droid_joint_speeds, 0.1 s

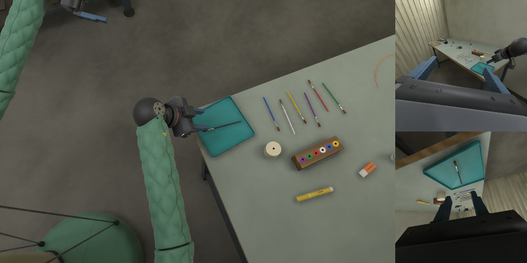R joints 38 11 -70 97 -6 -93 80, 731 131 117, 69 -16 -71, 22 97 0, 46. L joints -1 18 36 109 96 -77 102, 640 522 306, 72 -69 -7, -68 -67 -30, 110. Torso joints 901. Camera 544 -183 1033, 16 30 -94, 87 -49 -1

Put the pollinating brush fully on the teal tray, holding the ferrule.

[0.00, 0.00, 0.00, 0.01, 0.00, -0.01, 0.00, 0.58, 0.00, 0.00, 0.00, 0.00, 0.00, 0.00, 0.00, 0.00, 0.000]
